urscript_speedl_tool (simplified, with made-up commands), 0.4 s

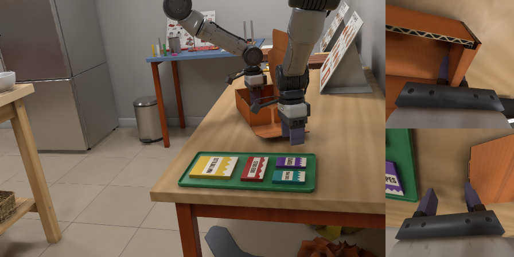R 234 438 1018, 0 100 -2, -11 1 99, 58. L 188 445 1431, 0 100 0, -10 0 100, 9. Base. Camera 469, -4 35 94, 99 12 0

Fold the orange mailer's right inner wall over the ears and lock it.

right: speedl(in_tool([0.001, 0.055, -0.069, 0.00, 0.00, 0.00]), a=5)
right: rq_move(92)
left: speedl(in_tool([0.000, 0.000, 0.000, 0.00, 0.00, 0.00]), a=5)
left: rq_move(255)
set_base([0.000, 0.000, 0.000])
